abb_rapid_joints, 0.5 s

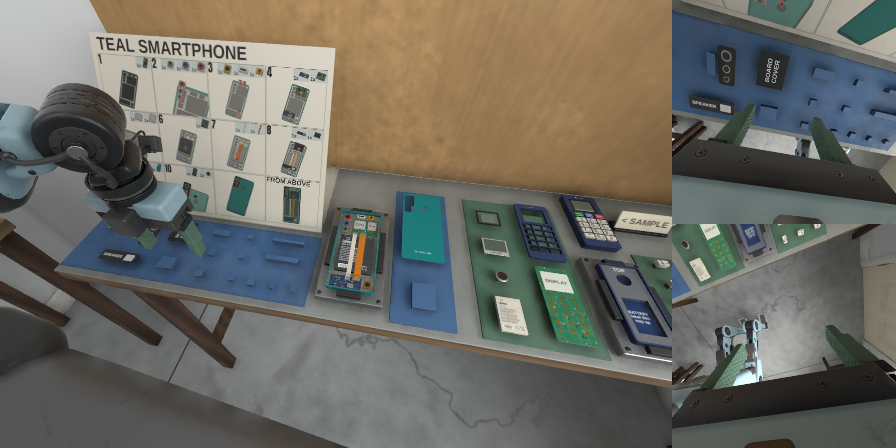R joints 63 131 -4 124 136 -93 22, 286 -408 286, 0 0 -100, 0 -100 0, 110. L joints 134 77 -102 128 -89 87 -123, 399 348 46, 1 0 -100, 10 -99 0, 78. Torso joints 322. Base. Head 16 50. Camera 215 21 415, 62 18 -77, 27 -96 0
T_ROB_R: MoveAbsJ [62.8,131.2,-4.5,123.7,136.4,-93.2,22.1], vmax, fine, tool0;
T_ROB_R: g_MoveTo 110.0;
T_ROB_L: MoveAbsJ [133.7,76.6,-101.7,128.3,-89.0,87.4,-122.8], vmax, fine, tool0;
T_ROB_L: g_MoveTo 77.8;
Set_torso [322.0];
Set_base [0.0,0.0,0.0];
Set_head [16.0,50.0];

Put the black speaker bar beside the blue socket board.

T_ROB_R: MoveAbsJ [62.6,131.2,-4.5,123.7,136.4,-93.1,22.1], vmax, fine, tool0;
T_ROB_L: MoveAbsJ [131.1,92.4,-99.6,124.2,-91.4,89.1,-142.2], vmax, fine, tool0;
